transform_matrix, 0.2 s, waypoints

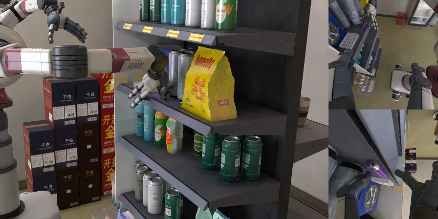R 603 -331 270, 34 61 -72, -94 24 -24, 52, tips 0 -36 145, 23 102 129, 0 34 146, -23 100 131. L 364 45 461, 17 -75 -64, -98 -16 -7, 126, tips 0 76 145, 23 -74 147, 0 -74 147, -23 -74 147. Camera -81 -1674 630, 46 85 -27, 88 -47 2
right matrix: -0.022 -0.941 0.339 0.603 -0.759 0.236 0.607 -0.331 -0.651 -0.244 -0.719 0.270; gripper: 0.052; thumb: 0.000 -0.036 0.145; index: 0.023 0.102 0.129; middle: 0.000 0.034 0.146; ring: -0.023 0.100 0.131
left matrix: 0.049 -0.984 0.169 0.364 -0.638 -0.161 -0.753 0.045 0.769 -0.071 -0.636 0.461; gripper: 0.126; thumb: 0.000 0.076 0.145; index: 0.023 -0.074 0.147; middle: 0.000 -0.074 0.147; ring: -0.023 -0.074 0.147

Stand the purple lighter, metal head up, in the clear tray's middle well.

right matrix: -0.012 -0.940 0.341 0.599 -0.766 0.228 0.602 -0.330 -0.643 -0.253 -0.723 0.263; gripper: 0.030; thumb: 0.000 -0.022 0.145; middle: 0.000 0.028 0.147; ring: -0.023 0.103 0.129
left matrix: 0.048 -0.984 0.169 0.364 -0.638 -0.161 -0.753 0.045 0.769 -0.072 -0.635 0.461
